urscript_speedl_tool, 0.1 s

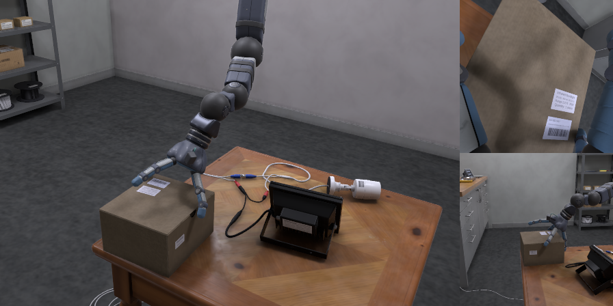R -127 574 905, -43 80 -43, -71 -1 70, 150, tips 0 -112 127, 112 0 130, 0 112 130, -112 0 130. Camera 678, 2 44 90, 100 -4 0

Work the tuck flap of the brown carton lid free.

speedl(in_tool([0.000, 0.000, 0.000, 0.00, 0.00, 0.00]), a=5)
rq_move(0)
set_thumb([0.000, 0.000, 0.000])
set_index([0.000, 0.000, 0.000])
set_middle([0.000, 0.000, 0.000])
set_ring([0.000, 0.000, 0.000])
